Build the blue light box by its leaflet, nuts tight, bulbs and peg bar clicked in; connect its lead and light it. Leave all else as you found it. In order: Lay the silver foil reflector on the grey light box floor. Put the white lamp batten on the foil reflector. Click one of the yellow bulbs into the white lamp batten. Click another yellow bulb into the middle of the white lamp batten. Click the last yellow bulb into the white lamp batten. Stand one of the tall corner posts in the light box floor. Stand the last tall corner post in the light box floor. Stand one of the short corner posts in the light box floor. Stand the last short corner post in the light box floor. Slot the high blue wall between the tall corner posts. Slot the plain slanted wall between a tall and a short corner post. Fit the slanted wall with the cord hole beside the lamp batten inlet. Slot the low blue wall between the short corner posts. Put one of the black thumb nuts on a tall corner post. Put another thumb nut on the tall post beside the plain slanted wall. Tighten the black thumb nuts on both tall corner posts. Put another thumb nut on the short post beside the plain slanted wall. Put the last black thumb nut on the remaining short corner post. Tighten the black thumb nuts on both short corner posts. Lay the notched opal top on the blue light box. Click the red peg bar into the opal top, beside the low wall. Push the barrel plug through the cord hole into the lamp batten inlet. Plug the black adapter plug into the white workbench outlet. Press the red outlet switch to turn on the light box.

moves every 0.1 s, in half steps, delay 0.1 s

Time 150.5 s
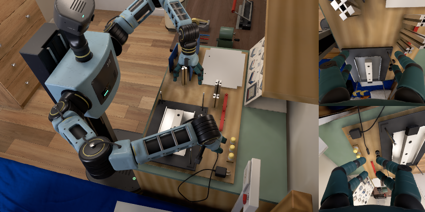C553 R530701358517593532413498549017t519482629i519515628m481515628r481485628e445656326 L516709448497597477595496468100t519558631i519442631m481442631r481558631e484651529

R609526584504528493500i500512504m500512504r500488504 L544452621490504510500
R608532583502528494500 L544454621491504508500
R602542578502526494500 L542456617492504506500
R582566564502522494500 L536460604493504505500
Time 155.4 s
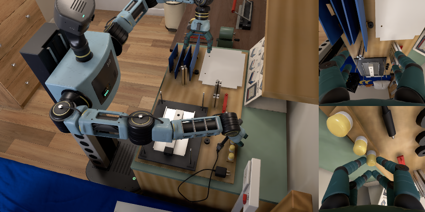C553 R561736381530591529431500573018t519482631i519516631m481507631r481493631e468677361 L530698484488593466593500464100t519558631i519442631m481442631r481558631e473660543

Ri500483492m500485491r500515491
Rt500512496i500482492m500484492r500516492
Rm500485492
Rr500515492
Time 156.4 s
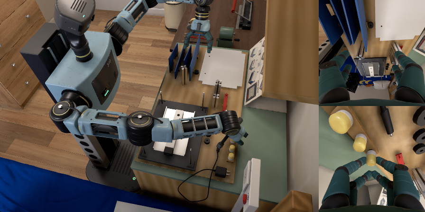C553 R561733382530591529431500573014t519483631i519514631m481505630r481495630e467675358 L530698484488593466593500464100t519558631i519442631m481442631r481558631e473660543

R401470561
R386480570
R382482572
R382484574
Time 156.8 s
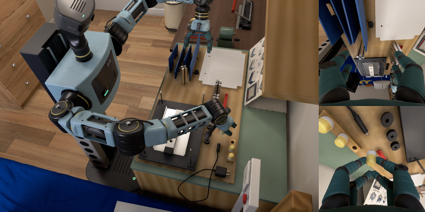C553 R548726390531591528432501573014t519483631i519514631m481505630r481495630e461663344 L530698484488593466593500464100t519558631i519442631m481442631r481558631e473660543

R384484573
R385484574
R388484571
R392484569e482450506
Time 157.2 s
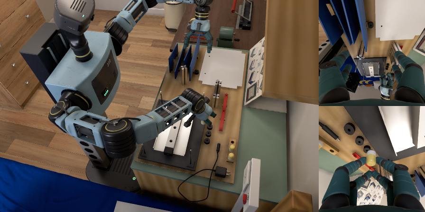C553 R529724403532591528432501573014t519483631i519514631m481505630r481495630e455654339 L530698484487593466593500464100t519558631i519442631m481442631r481558631e473660543

R403486563
R415488554
R433494541
R453498529
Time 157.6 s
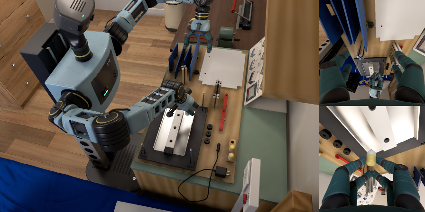C553 R513721413531591529432501573014t519484631i519514631m481505630r481495630e452646340 L530698484488593466593500464100t519558631i519442631m481442631r481558631e473660543

R470500517
hold
R492500504
hold
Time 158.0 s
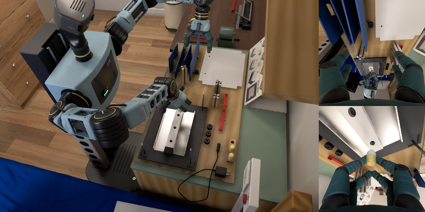C553 R507721417531591529431500573014t519484631i519514631m481505630r481495630e452643341 L530698484488593466593500464100t519558631i519442631m481442631r481558631e473660543

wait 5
R500500497
hold
hold
hold
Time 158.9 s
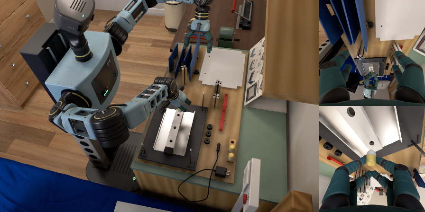C553 R507721417530591529431500573014t519484631i519514631m481505630r481495630e452644341 L530698484488593466593500464100t519558631i519442631m481442631r481558631e473660543

R489506494498500499500
R483512489497500497500
R483518489
R488518493497500497500
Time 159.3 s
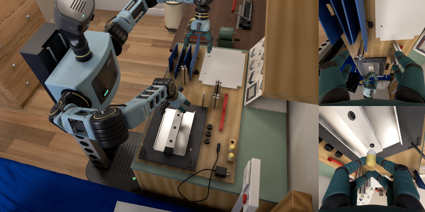C553 R506723416531591528431501573014t519484631i519514631m481505630r481495630e451643341 L530698484488593466593500464100t519558631i519442631m481442631r481558631e473660543

R493514496
hold
hold
hold
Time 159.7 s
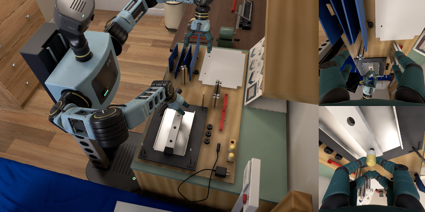C553 R505725416532591527431502573014t519484631i519514631m481505630r481495630e452643341 L530698484488593466593500464100t519558631i519442631m481442631r481558631e473660543

hold
R498500499
R497504497t500512495i500483493
R497508497
R497510497
R498510499
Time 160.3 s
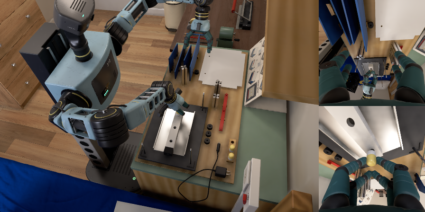C553 R505726416532591527431502573014t519484630i519514631m481505630r481495630e452644341 L530698484488593466593500464100t519558631i519442631m481442631r481558631e473660543

R498508499
R498508499
hold
hold
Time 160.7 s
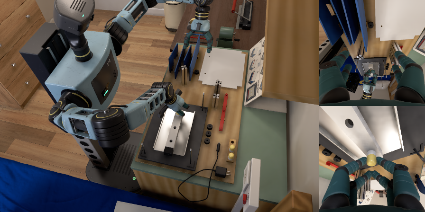C553 R505728416532591527431502573014t519484630i519515631m481505630r481495630e452644341 L530698484488593466593500464100t519558631i519442631m481442631r481558631e473660543

hold
hold
R498502499
R498506499
R497510497
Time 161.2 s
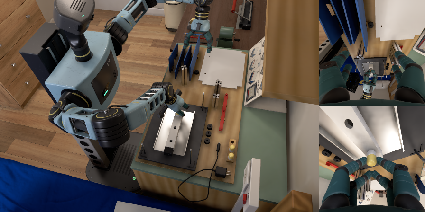C553 R505728416532591527431502573014t519484630i519515631m481505630r481495630e452644341 L530698484488593466593500464100t519558631i519442631m481442631r481558631e473660543

R497512497
R497514497
R498518499
R500520497
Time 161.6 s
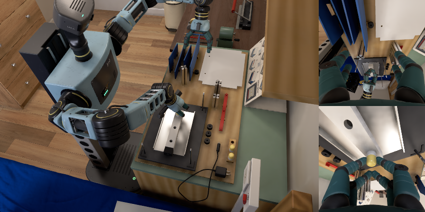C553 R505728416532591527431502573014t518484630i519514631m481505630r481495630e453645341 L530698484488593466593499464100t519558631i519442631m481442631r481558631e473660543

R500522497
R498500499t500510497i500482492
hold
hold
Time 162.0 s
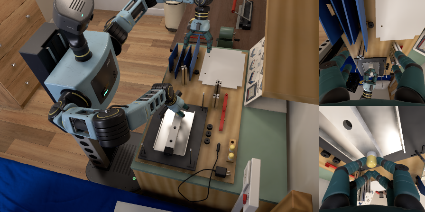C553 R505729416532591527431502573014t518484630i519514630m481505630r481495630e453645342 L530698484488593466593499464100t519558631i519442631m481442631r481558631e473660543

hold
hold
hold
R497500497t500508497i500486495m500488494r500512494
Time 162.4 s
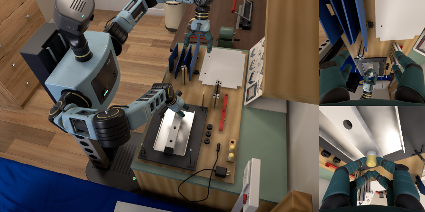C553 R505729416532591527431502573015t518484630i519515631m481506630r481494630e453645342 L530698484488593466593500464100t519558631i519442631m481442631r481558631e473660543

Rt500503499i500495498m500496498r500504498
Rt500499500i500501500m500501500r500499500
Rt500497500i500503500m500503500r500497500
Rt500495500i500504500m500505500r500495500
Rt500489500i500509499m500515500r500485500
R498498499t500494501i500507500m500515501r500485501
Rt500499500i500504500
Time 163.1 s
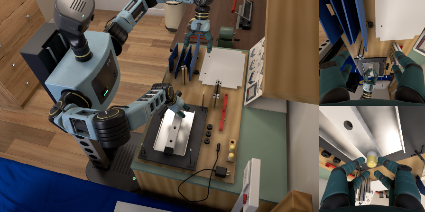C553 R505729416532591527431502573031t518475630i519522631m481516631r481485631e453645341 L530698484488593466593500464100t519558631i519442631m481442631r481558631e473660543

Rt500502500
Rt500501500
hold
Rr500499500
R498482499
R498454499
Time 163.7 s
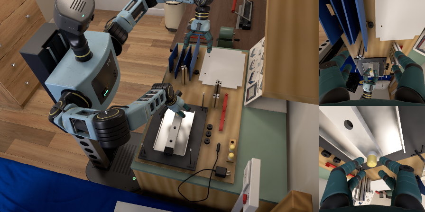C553 R505729416532591527431502573032t518476631i519524631m481523631r481477631e453645341 L530698484488593466593500464100t519558631i519442631m481442631r481558631e473660543

R514434483
R542434462
R570454436
R591474420503500500500
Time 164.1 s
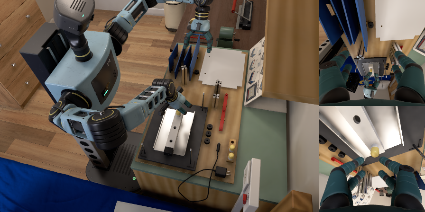C553 R507720414532591527431503573032t518476631i519524631m481523631r481476631e450643339 L530698484488593466593500464100t519558631i519442631m481442631r481558631e473660543

R602490410
R605496410
R606500408
R605500410500500500500
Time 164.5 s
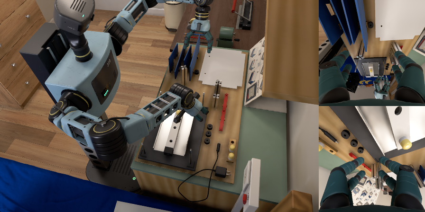C553 R524717400531591528431501572032t518476631i519524631m481523631r481476631e450650335 L530698484488593466593500464100t519558631i519442631m481442631r481558631e473660543

R606500408
R606500408501502498500
R605502410501502498500
R602508410
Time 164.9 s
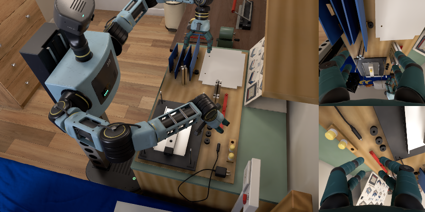C553 R541717385530591529431500572032t518476631i519524631m481523631r481476631e455658337 L530698484488593466593499464100t519558631i519442631m481442631r481558631e473660543

R583526426
R556552450
R529564474
R510558490
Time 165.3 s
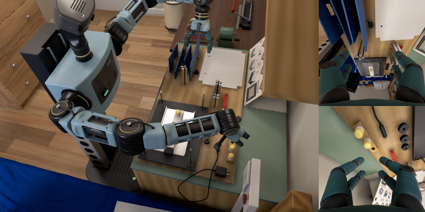C553 R557722372530591530431499572032t518476631i519524631m481523631r481476631e464669349 L530698484488593466593500464100t519558631i519442631m481442631r481558631e473660543

R503542497
R498524499
hold
R496504499
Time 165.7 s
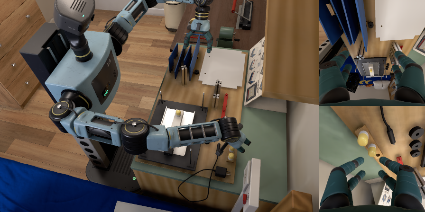C553 R558729371531590529431500573032t518476631i519524631m481523631r481476631e465672350 L530698484488593466593500464100t519558631i519442631m481442631r481558631e473660543

hold
R496500499
hold
hold
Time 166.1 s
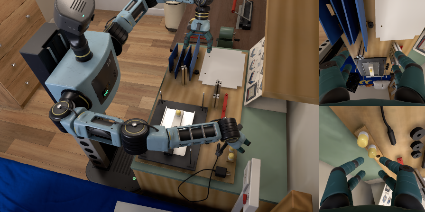C553 R558730371531591529431500573032t518476631i519524631m481523631r481476631e464672350 L530698484488593466593500464100t519558631i519442631m481442631r481558631e473660543

hold
hold
R494498501
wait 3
R497514500
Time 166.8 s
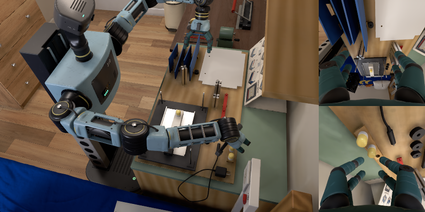C553 R558730372531591529431500573032t518476631i519524631m481523631r481476631e464672349 L530698484488593466593500464100t519558631i519442631m481442631r481558631e473660543

R496528502
R496536502
R497532500
hold
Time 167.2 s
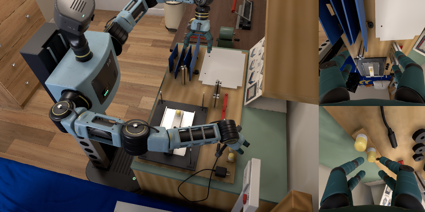C553 R558735372531591529431500573032t518476631i519524631m481523631r481476631e465675350 L530698484488593466593500464100t519558631i519442631m481442631r481558631e473660543

hold
hold
hold
Rt500504501i500496501m500495500r500506500
R496500499
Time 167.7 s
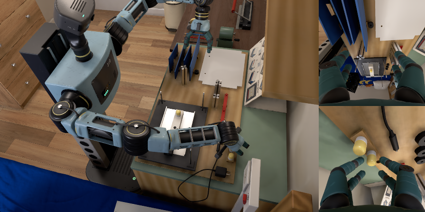C553 R558736372531591529431500573032t518476631i519524631m481523631r481476631e465675350 L530698484488593466593500464100t519558631i519442631m481442631r481558631e473660543

Rt500505500i500495500m500495500
Rt500506500i500494500m500495500r500506500
Rt500506500i500494500m500495500r500505500
Rt500505500i500494500m500495500r500506500
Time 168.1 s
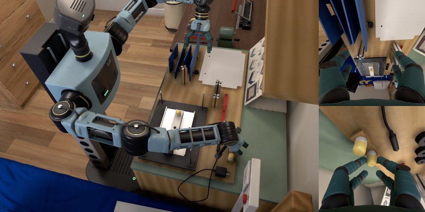C553 R558736372531591529431500573019t518483631i519518631m481517631r481484631e465675350 L530698484488593466593500464100t519558631i519442631m481442631r481558631e473660543

Rt500501500i500499500m500495500r500506500
Rm500495500r500506500
Rm500495500r500506500
Ri500499499m500495500r500506500
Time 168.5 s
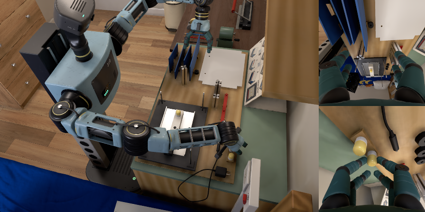C553 R558736372531591529431500573018t518483632i519518632m481511631r481490631e465675350 L530698484488593466593500464100t519558631i519442631m481442631r481558631e473660543

Rm500495500r500505500
Rt500503499i500497499m500499499r500501499
Rt500507497i500490497m500493496r500507496
Rt500511496i500484494m500487493r500513493
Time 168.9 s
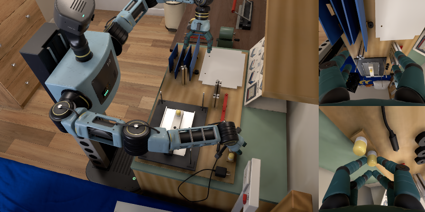C553 R558736372531591529431500573017t518484631i519517631m481508631r481494631e465675350 L530698484488593466593500464100t519558631i519442631m481442631r481558631e473660543

Rt500513495i500480492m500483492r500517491
Rm500484492
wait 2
R493472502
R485448506
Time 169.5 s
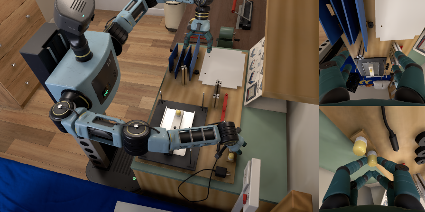C553 R558736372531591529431500573014t518485631i519516631m481506630r481495630e465675350 L530698484488593466593500464100t519558631i519442631m481442631r481558631e473660543

R455440520
R420452535e454436421
R394468548502500501500e443434418
R380476555e442438429
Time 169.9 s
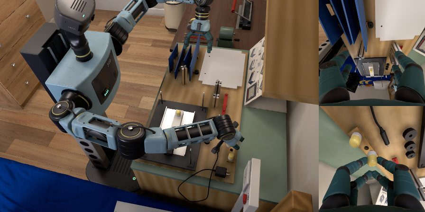C553 R551728376532590528432501573014t518485631i519516631m481506630r481495630e458665339 L530698484487593466593500464100t519558631i519442631m481442631r481558631e473660543

R378482558e446448443
R378482558e449450455
R378484558
R381482558
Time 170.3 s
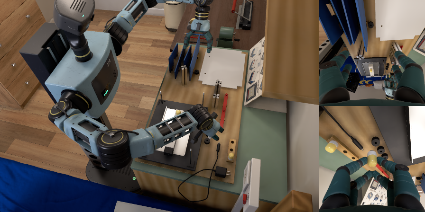C553 R534725384532590529432501573014t518485631i519516631m481506630r481495630e451658332 L530698484487593466593500464100t519558631i519442631m481442631r481558631e473660543

R384482557
R389484554
R400486547
R413488540
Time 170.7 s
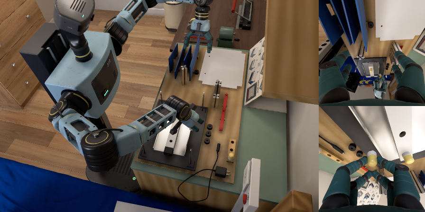C553 R515722394532590529432501573014t518485631i519516631m481506630r481495630e444650328 L530698484487593466593500464100t519558631i519442631m481442631r481558631e473660543

R433494531
R454498522
R471502513
hold
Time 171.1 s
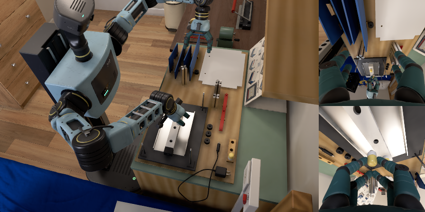C553 R503721400531590529431500573014t518485631i519516631m481506630r481495630e440647327 L530698484488593466593500464100t519558631i519442631m481442631r481558631e473660543

hold
hold
hold
hold
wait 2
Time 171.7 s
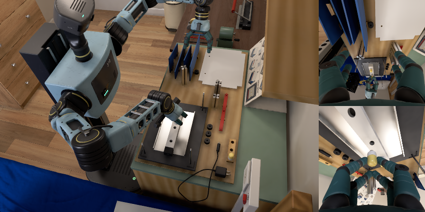C553 R502721400531591529431500573014t518485631i519516631m481506630r481495630e440647327 L530698484488593466593500464100t519558631i519442631m481442631r481558631e473660543

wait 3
R492510494498500506500
R489518488497500510500
R487524487497500510500
R490524490
R494516495
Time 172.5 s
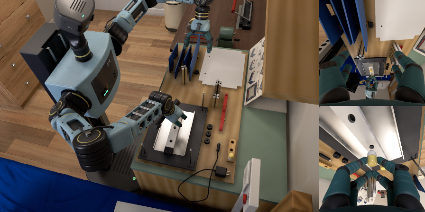C553 R501723399527592528431498573014t518485631i519516631m481506630r481495630e441648327 L530698484488593466593500464100t519558631i519442631m481442631r481558631e473660543

R496508499499500502500
hold
hold
hold
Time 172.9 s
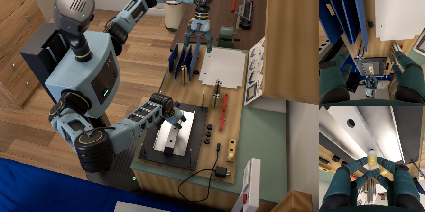C553 R500725399526593527431497573014t518485631i519516631m481506630r481495630e442648327 L530698484488593466593500464100t519558631i519442631m481442631r481558631e473660543

R498502499t500511496i500480491
R498506499
R498510499e505498504
R497512497
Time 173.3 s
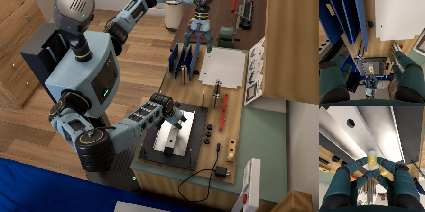C553 R500726399525593527431497573014t518485631i519516631m481506630r481495630e442648327 L530698484488593466593500464100t519558631i519442631m481442631r481558631e473660543

R497512497
hold
hold
hold
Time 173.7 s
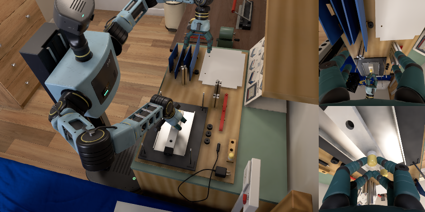C553 R500728399525593527431497573014t518485631i519516631m481506630r481495630e442648327 L530698484488593466593500464100t519558631i519442631m481442631r481558631e473660543

hold
R497500500
R497504500
R498508499
R498512499
R498514499
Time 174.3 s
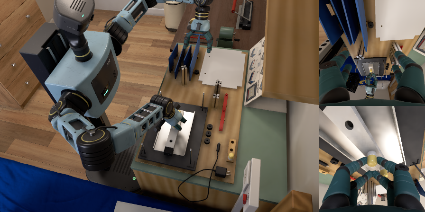C553 R500728399526593527431497573014t518485631i519516631m481506630r481495630e443648327 L530698484488593466593500464100t519558631i519442631m481442631r481558631e473660543

R498516499
R498520499
R497522497
R498500499
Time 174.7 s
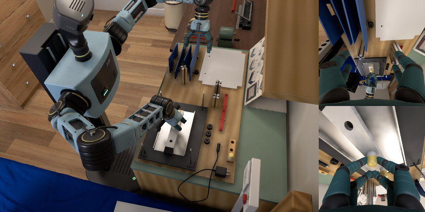C553 R500729399526593527431498573014t518485631i519516630m481506630r481495630e443649327 L530698484488593466593499464100t519558631i519442631m481442631r481558631e473659543

hold
Rt501512495i500481493
hold
hold
